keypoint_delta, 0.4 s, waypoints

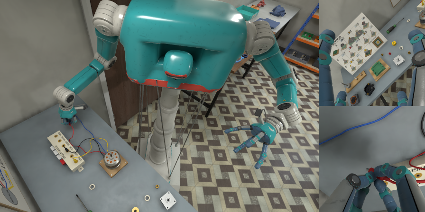R -438 802 544, -20 98 -2, -37 -9 -93, 0, tips 0 0 122, 14 0 122, 0 13 122, -7 0 126. L 339 519 273, -80 37 -48, -56 -15 82, 126, tips 0 73 123, 73 0 123, 0 -73 123, -73 0 123. Base. Camera 896, 6 76 65, 100 -8 0

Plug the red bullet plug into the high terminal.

R486498494519497436517491448t500516488i476500484m500476483r533500474 L500500500 B500500500
